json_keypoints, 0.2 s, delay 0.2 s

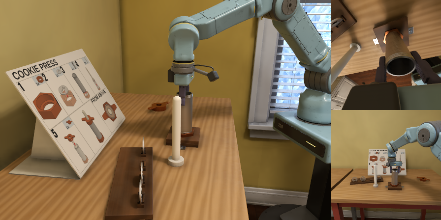R 670 128 998, -1 0 -100, -47 -88 0, 50. Base. Camera 918 922 1256, -23 -92 -33, -97 24 0
{"arm": {"points": [670.3, 127.9, 1117.5, 686.1, 158.9, 997.5, 653.0, 97.5, 997.5]}, "base": [0.0, 0.0, 0.000]}

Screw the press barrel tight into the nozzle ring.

{"arm": {"points": [681.9, 110.7, 1118.3, 711.3, 115.9, 998.2, 651.8, 105.3, 998.4]}, "base": [0.1, 0.2, 0.000]}
